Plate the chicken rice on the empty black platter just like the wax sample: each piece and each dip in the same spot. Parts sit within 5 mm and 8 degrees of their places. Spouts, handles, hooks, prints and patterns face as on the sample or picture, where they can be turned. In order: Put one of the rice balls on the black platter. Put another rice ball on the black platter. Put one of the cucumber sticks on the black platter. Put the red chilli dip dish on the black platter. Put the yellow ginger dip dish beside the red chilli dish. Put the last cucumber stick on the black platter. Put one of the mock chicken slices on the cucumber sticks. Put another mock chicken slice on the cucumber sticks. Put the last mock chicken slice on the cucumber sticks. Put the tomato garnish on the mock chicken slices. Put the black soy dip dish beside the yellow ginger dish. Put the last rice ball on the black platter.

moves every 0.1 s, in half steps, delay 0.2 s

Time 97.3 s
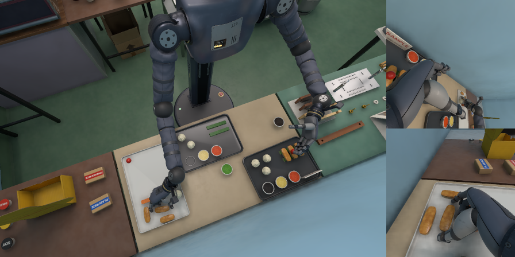C572 R463756230511581442402500482056t515498625i515595626m506544574r490540566l479539560e464714341 L608705303409491460465464586096t515512623i521394624m504394625r487393622l472396602e632707424

hold
Rt500503500i500497500
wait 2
Rt500503499i500498499
Ri500498499
Rt500503500i500497500
Rt500505500i500494500
Rt500506500
Rt500501500i501500500
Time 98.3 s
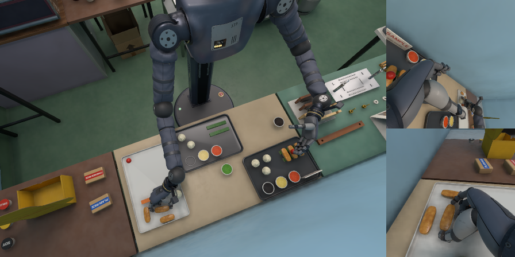C572 R463755230511581442402500481048t515504624i515590625m506544574r490540566l479539560e464714341 L608705303409491460465464586096t515512623i521394624m504394625r487393622l472396602e632707424

Rt500504500i500496500m500500499r500500499l500500499
Rt500507500i500493500m500500497r500500497l500500497
Rl501500497
R500486500500498500500t501509500i501492500m500500497r500500497e488498500
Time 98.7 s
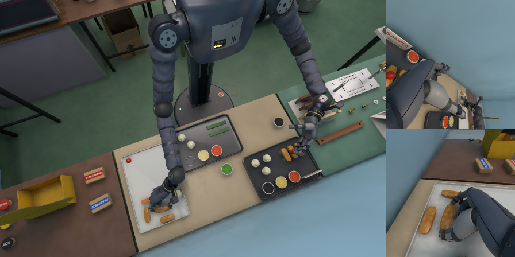C572 R463755230511581442402500482045t515506624i515588625m506544573r490540566l479539559e464714341 L608705303409491460465464586096t515512623i521394624m504394625r487393622l472396602e632707424

R501458502500496500500t500509500i501492500m500500497r500500497l501501497
R508438514500490500500m500500497
R521430534500480500500i500492500m500500497r500500497l500500498
R536444555500470500500m500500497l500500498
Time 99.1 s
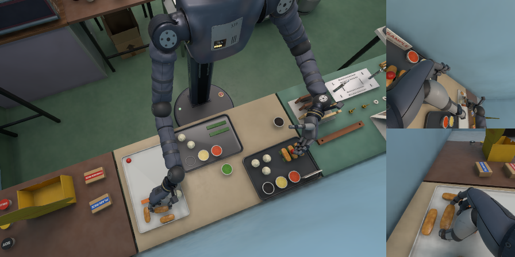C572 R464749230512581442402500479043t515507624i515587625m506544569r490540561l479540555e463714341 L608705303409491460465464586096t515512623i521394624m504394625r487393622l472396602e632707424

R552474574500466500500e459522563
R559496581500464500500t501508500m500501497r500501499l500501499e458520570
R559502581500464500500e460514569
R558502580502462499500e460508562
